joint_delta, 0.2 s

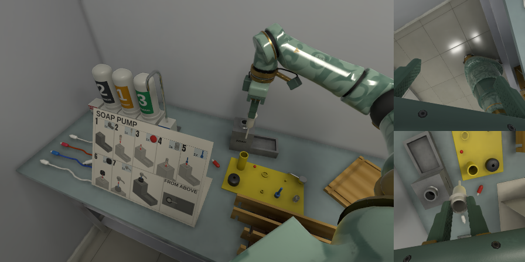R joints 52 66 -42 100 -149 127 121, 427 -423 261, 0 0 -100, -64 77 0, 23. L joints 94 62 -79 90 137 -128 75, 471 392 360, 0 0 -100, 0 -100 0, 110. Torso joints 456. Base. Camera 103 -39 655, 61 -34 -72, -49 -87 0

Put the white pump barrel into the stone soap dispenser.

R636474396371510499360494 L500500500499501500500500 B500500500
